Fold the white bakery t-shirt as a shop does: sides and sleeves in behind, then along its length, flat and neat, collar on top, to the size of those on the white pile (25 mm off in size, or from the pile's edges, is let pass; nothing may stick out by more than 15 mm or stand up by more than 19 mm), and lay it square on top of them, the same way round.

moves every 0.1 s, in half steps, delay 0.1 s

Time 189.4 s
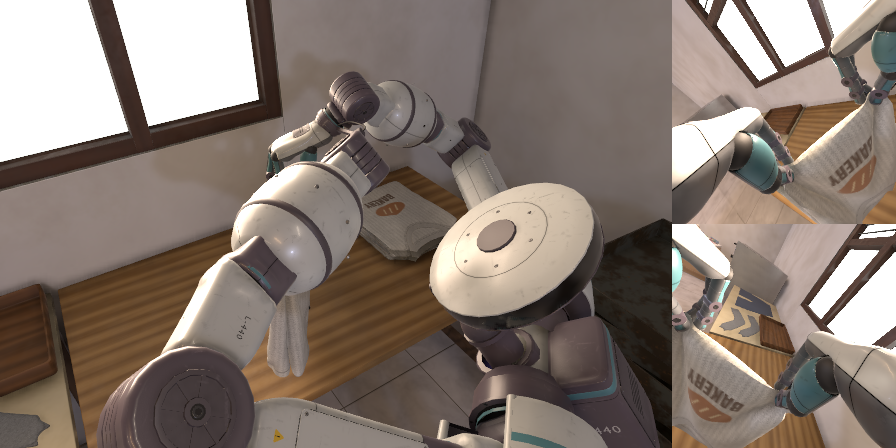C535 R475640478482598498402482491000t521544654i530564655m506564655e588647547 L473638427482598504595518476001t523457654i531435655m505436655e462600313

R543500484499510498500 L524502485499510498500e485524495
R539500486501510497500 L521500488499510498500
R538500486499510498500 L521500488499510498500
R537500484499508498500 L521500488500508500500
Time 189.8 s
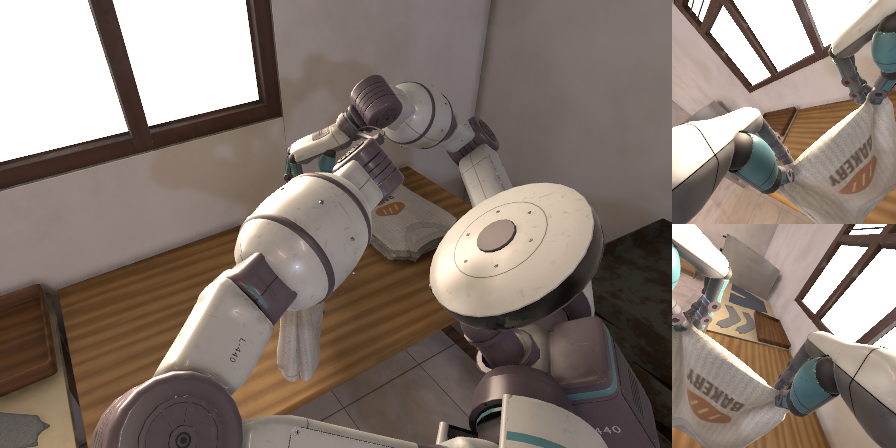C535 R483640475482598500402482498000t521544654i530564655m506564655e591647547 L478638424483598506594518469001t523457654i531435655m505436655e460603311

R532500488500506500500e503508501 L519498489500508500500
R526500490502506499500e496506501 L514500493
R515500495 L507500495499504498500
R504498499499502498500
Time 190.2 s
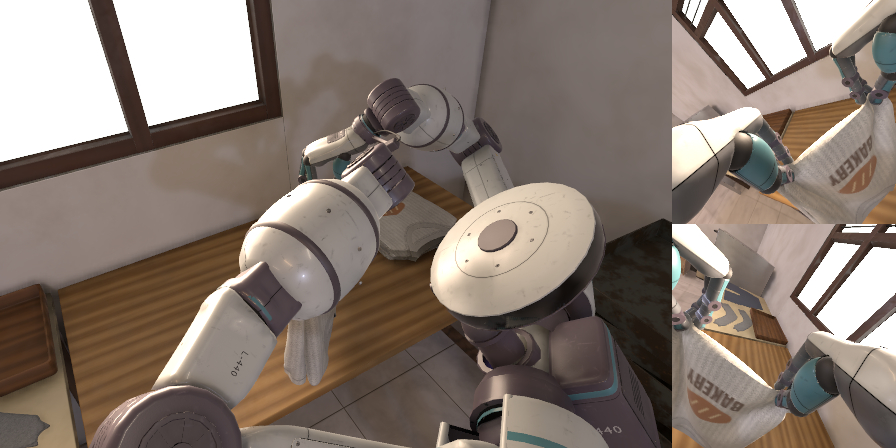C535 R491640472482598501402482504000t521544654i531564655m506564655e593647547 L482639422484598507592518464001t523457654i531435655m505436655e460604309

hold
hold
hold
L500500500 B500500499
